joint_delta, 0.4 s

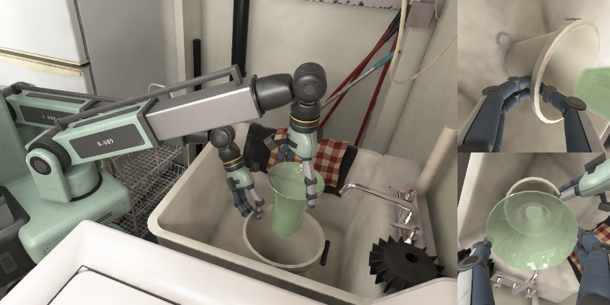R joints 60 113 222 2 -110 -117, 356 -692 974, 6 -3 -100, 54 84 1, 125, tips 0 -76 145, 12 67 146, -12 66 146. L joints -63 91 273 18 -62 145, 361 -584 780, -2 -56 -83, -5 -83 56, 6, tips 0 11 145, 12 -11 146, -12 -11 146. Torso joints 460. Camera -193 -947 1455, 62 53 -58, 67 -75 3

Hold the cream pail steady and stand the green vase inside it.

R501433473497571501485t500511504i500495501m500489502 L500500499501502499494t500489495i500508497m500508497
